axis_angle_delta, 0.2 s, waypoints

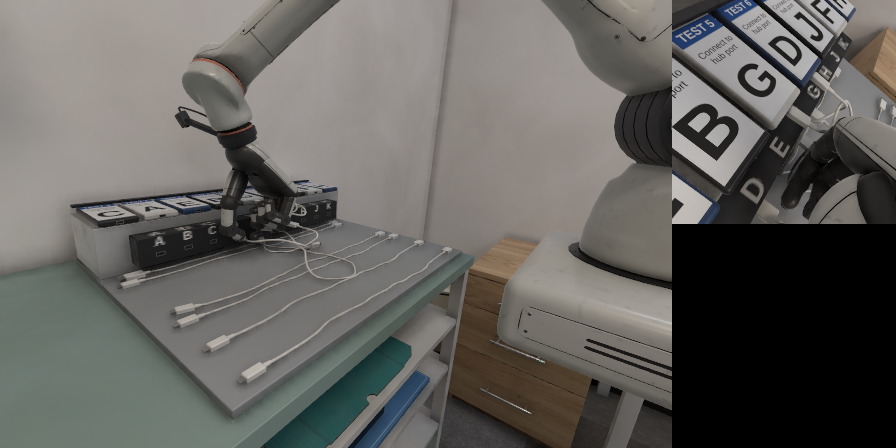R 636 196 41, -3 27 -96, 4 -96 -27, 6, tips 24 47 154, 25 87 157, 9 62 105, -14 58 91, -31 57 82. Base. Camera 122 546 254, 62 -74 -27, -76 -65 5

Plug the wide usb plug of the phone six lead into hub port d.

position: 0.0 0.0 0.1; gripper: 0.5; thumb: 0.0 0.1 0.0; index: 0.0 -0.1 -0.1; middle: 0.0 0.0 0.0; ring: 0.0 0.0 0.3; little: 0.1 0.0 0.2
base: 0.0 0.0 0.0
